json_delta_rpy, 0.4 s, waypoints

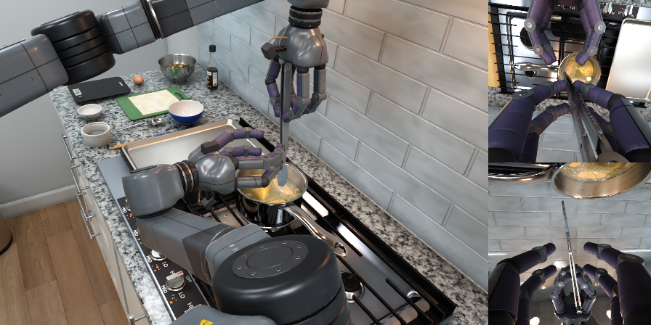R 679 284 275, 99 9 -6, -9 100 -3, 48, tips 22 -33 176, 22 34 176, -22 34 176, -22 -34 176. L 748 301 346, -3 0 -100, -9 100 0, 7, tips 22 14 176, 22 -13 175, -22 -8 171, -22 9 171. Camera 266 -292 744, 43 69 -58, 86 -51 4

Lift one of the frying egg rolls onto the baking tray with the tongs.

{"right": {"position": {"x": 29.8, "y": 3.3, "z": 0.0}, "rotation": {"roll": -4.4, "pitch": -1.9, "yaw": 0.5}, "grip": 0.18, "thumb": {"thumb_x": 0.0, "thumb_y": 8.6, "thumb_z": 0.0}, "index": {"index_x": 0.0, "index_y": -9.7, "index_z": 0.0}, "middle": {"middle_x": 0.0, "middle_y": -8.7, "middle_z": 0.0}, "ring": {"ring_x": 0.0, "ring_y": 8.7, "ring_z": -0.1}}, "left": {"position": {"x": -0.7, "y": -1.0, "z": -0.2}, "grip": 0.00, "thumb": {"thumb_x": 0.0, "thumb_y": -10.5, "thumb_z": -4.4}, "index": {"index_x": 0.0, "index_y": 13.2, "index_z": -5.3}, "middle": {"middle_x": 0.0, "middle_y": 2.5, "middle_z": -1.1}, "ring": {"ring_x": 0.0, "ring_y": -2.5, "ring_z": -1.0}}}
